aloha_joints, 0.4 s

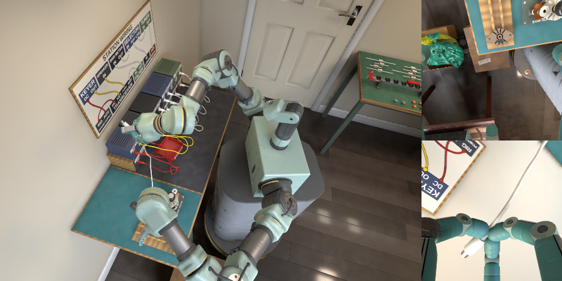R joints 145 0 -109 79 127 -105 24, 562 5 492, 75 -27 -60, 25 96 -13, 0, tips 0 -13 132, 2 2 132, -7 5 131. L joints 120 49 -93 98 -118 136 -89, 457 283 310, 0 0 -100, 0 -100 0, 142, tips 0 82 147, 71 -41 147, -71 -41 147. Torso joints 263. Base. Camera 353 513 1190, -7 -56 -83, -100 5 5
[2.096, 0.848, -1.619, 1.703, -2.058, 2.367, -1.551, 1.00, 0.000, 0.082, 0.147, 0.071, -0.041, 0.147, -0.071, -0.041, 0.147, 2.524, -0.006, -1.906, 1.371, 2.211, -1.838, 0.426, 0.00, 0.000, -0.013, 0.132, 0.002, 0.002, 0.132, -0.007, 0.005, 0.131, 0.263, 0.000, 0.000, 0.000]

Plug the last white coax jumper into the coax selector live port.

[2.097, 0.847, -1.620, 1.702, -2.059, 2.368, -1.551, 1.00, 0.000, 0.082, 0.147, 0.071, -0.041, 0.147, -0.071, -0.041, 0.147, 2.696, 0.131, -1.902, 1.532, 2.193, -1.876, 0.455, 0.00, 0.000, -0.001, 0.124, -0.014, -0.008, 0.117, 0.007, -0.003, 0.119, 0.263, 0.000, 0.000, 0.000]
